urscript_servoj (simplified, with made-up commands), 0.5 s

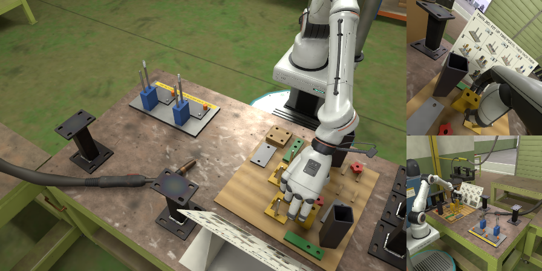R joints -25 35 89 -46 32 50, 738 269 98, 1 0 -100, 100 -5 1, 50, tips 21 31 177, 34 102 178, 9 102 178, -14 57 93, -30 55 85. Torso joints 341. Base. Camera 1274 324 981, -52 -40 -76, -57 82 -5
servoj([-0.4401, 0.6091, 1.5478, -0.8103, 0.5624, 0.8682])
rq_move(161)
set_thumb([0.021, 0.031, 0.177])
set_index([0.034, 0.102, 0.178])
set_middle([0.009, 0.102, 0.178])
set_ring([-0.014, 0.057, 0.093])
set_little([-0.030, 0.055, 0.085])
set_torso([0.341])
set_base([0.000, 0.000, 0.0000])

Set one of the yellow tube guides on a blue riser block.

servoj([-0.4414, 0.6153, 1.5519, -0.8238, 0.5537, 0.8891])
set_thumb([0.022, 0.031, 0.177])
set_ring([-0.014, 0.058, 0.093])
set_base([0.000, 0.000, 0.0001])
